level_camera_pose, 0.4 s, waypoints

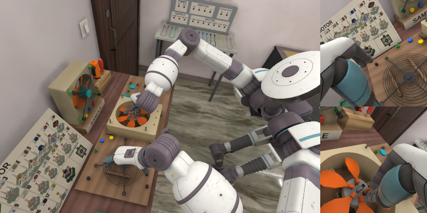R -48 768 639, 2 100 9, -33 -8 94, 0, tips 22 46 153, 24 69 155, 9 56 79. L -51 679 274, 0 100 0, 98 0 -18, 119, tips 22 14 152, 30 -130 154, 6 -130 154. Base. Camera 1697, 8 74 66, 99 -11 0
R488692410502600509467492594000t500500500i500500500m500500500 L487670318500600500598500482119t500500500i500500500m500500500 B500500500

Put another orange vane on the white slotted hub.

R488695410502600509467492594000t502509498i502491498
